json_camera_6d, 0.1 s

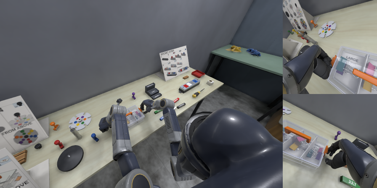R 18 128 782, -29 69 66, -51 -70 50, 14, tips 15 33 124, 24 62 125, 6 62 126, -10 40 66, -21 40 59. L -205 219 679, 10 68 72, 99 0 -14, 0, tips 21 -44 80, 17 -48 124, 6 -44 74, -10 -40 66, -22 -39 60. Base. Camera 668, 0 -73 -68
{"right": {"position": [0.018, 0.128, 0.782], "rotation": [-0.808, 0.188, -0.558, -0.510, -0.697, 0.504], "gripper": 0.014, "thumb": [0.015, 0.033, 0.124], "index": [0.024, 0.062, 0.125], "middle": [0.006, 0.062, 0.126], "ring": [-0.010, 0.040, 0.066], "little": [-0.021, 0.040, 0.059]}, "left": {"position": [-0.205, 0.219, 0.679], "rotation": [0.094, -0.731, 0.676, 0.990, -0.001, -0.139], "gripper": 0.000, "thumb": [0.021, -0.044, 0.080], "index": [0.017, -0.048, 0.124], "middle": [0.006, -0.044, 0.074], "ring": [-0.010, -0.040, 0.066], "little": [-0.022, -0.039, 0.060]}, "base": [0.000, 0.000, 0.000]}

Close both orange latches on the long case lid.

{"right": {"position": [0.013, 0.130, 0.779], "rotation": [-0.807, 0.186, -0.560, -0.510, -0.698, 0.503], "gripper": 0.014, "thumb": [0.015, 0.033, 0.124], "index": [0.023, 0.062, 0.125], "middle": [0.006, 0.062, 0.126], "ring": [-0.010, 0.040, 0.066], "little": [-0.022, 0.040, 0.058]}, "left": {"position": [-0.200, 0.216, 0.680], "rotation": [0.095, -0.731, 0.675, 0.990, 0.000, -0.140], "gripper": 0.000, "thumb": [0.022, -0.045, 0.081], "index": [0.018, -0.045, 0.124], "middle": [0.006, -0.043, 0.075], "ring": [-0.010, -0.040, 0.066], "little": [-0.022, -0.039, 0.060]}, "base": [0.000, 0.000, 0.000]}
